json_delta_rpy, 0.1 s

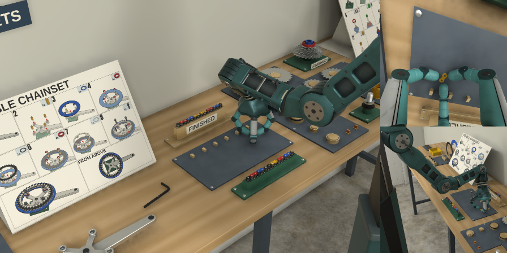R 385 309 -2, 0 0 -100, -49 87 0, 22, tips 0 -19 136, 17 10 136, -17 10 136. Base. Camera -808 364 843, 82 9 -56, 9 -100 -3

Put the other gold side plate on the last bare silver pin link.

{"arm": {"grip": 0.14, "thumb": {"thumb_x": 0.0, "thumb_y": 2.7, "thumb_z": -0.5}, "index": {"index_x": -2.8, "index_y": -1.3, "index_z": 0.6}, "middle": {"middle_x": 2.1, "middle_y": -1.1, "middle_z": 0.0}}}
